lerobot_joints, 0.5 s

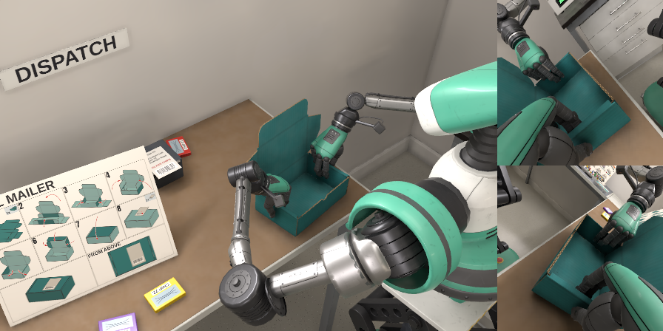R joints 50 45 -59 93 94 -68 -60, 444 -111 45, 0 2 -100, -7 100 2, 3, tips 14 37 123, 23 55 125, 6 55 126, -11 43 56, -22 42 51. L joints 44 45 -54 100 85 -68 -51, 430 103 46, 1 1 -100, -2 100 1, 3, tips 17 -33 124, 22 -51 125, 5 -50 121, -11 -47 63, -21 -40 53. Torso joints 326. Base. Camera -246 799 1137, 54 -48 -69, -65 -76 1
{"right_j1.pos": 50.0, "right_j2.pos": 45.0, "right_j3.pos": -59.0, "right_j4.pos": 93.2, "right_j5.pos": 93.5, "right_j6.pos": -68.2, "right_j7.pos": -60.2, "right_grip.pos": 3, "right_thumb_x.pos": 13.5, "right_thumb_y.pos": 37.2, "right_thumb_z.pos": 123.0, "right_index_x.pos": 22.7, "right_index_y.pos": 54.7, "right_index_z.pos": 125.4, "right_middle_x.pos": 5.7, "right_middle_y.pos": 55.5, "right_middle_z.pos": 125.9, "right_ring_x.pos": -10.5, "right_ring_y.pos": 43.2, "right_ring_z.pos": 55.6, "right_little_x.pos": -22.1, "right_little_y.pos": 42.0, "right_little_z.pos": 50.9, "left_j1.pos": 44.1, "left_j2.pos": 45.1, "left_j3.pos": -53.7, "left_j4.pos": 99.8, "left_j5.pos": 85.2, "left_j6.pos": -67.8, "left_j7.pos": -50.7, "left_grip.pos": 3, "left_thumb_x.pos": 17.2, "left_thumb_y.pos": -32.5, "left_thumb_z.pos": 124.0, "left_index_x.pos": 22.5, "left_index_y.pos": -50.8, "left_index_z.pos": 124.6, "left_middle_x.pos": 5.2, "left_middle_y.pos": -49.8, "left_middle_z.pos": 121.3, "left_ring_x.pos": -11.2, "left_ring_y.pos": -47.1, "left_ring_z.pos": 63.5, "left_little_x.pos": -21.2, "left_little_y.pos": -40.4, "left_little_z.pos": 52.7, "t1.pos": 326.0, "forward.pos": 0.0, "left.pos": 0.0, "turn_left.pos": 0.0}

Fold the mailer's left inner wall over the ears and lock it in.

{"right_j1.pos": 50.1, "right_j2.pos": 45.0, "right_j3.pos": -59.3, "right_j4.pos": 92.4, "right_j5.pos": 93.1, "right_j6.pos": -68.6, "right_j7.pos": -60.5, "right_grip.pos": 0, "right_thumb_x.pos": 19.0, "right_thumb_y.pos": 74.1, "right_thumb_z.pos": 102.0, "right_index_x.pos": 18.2, "right_index_y.pos": 28.5, "right_index_z.pos": 111.3, "right_middle_x.pos": 4.8, "right_middle_y.pos": 34.5, "right_middle_z.pos": 113.9, "right_ring_x.pos": -10.8, "right_ring_y.pos": 43.5, "right_ring_z.pos": 55.3, "right_little_x.pos": -21.4, "right_little_y.pos": 41.2, "right_little_z.pos": 50.8, "left_j1.pos": 42.2, "left_j2.pos": 44.8, "left_j3.pos": -53.6, "left_j4.pos": 97.4, "left_j5.pos": 85.3, "left_j6.pos": -65.8, "left_j7.pos": -53.0, "left_grip.pos": 0, "left_thumb_x.pos": 20.1, "left_thumb_y.pos": -71.8, "left_thumb_z.pos": 103.0, "left_index_x.pos": 18.2, "left_index_y.pos": -30.0, "left_index_z.pos": 113.1, "left_middle_x.pos": 5.2, "left_middle_y.pos": -37.0, "left_middle_z.pos": 112.3, "left_ring_x.pos": -11.2, "left_ring_y.pos": -45.9, "left_ring_z.pos": 61.6, "left_little_x.pos": -21.3, "left_little_y.pos": -42.0, "left_little_z.pos": 50.8, "t1.pos": 325.9, "forward.pos": 0.0, "left.pos": -0.1, "turn_left.pos": 0.0}
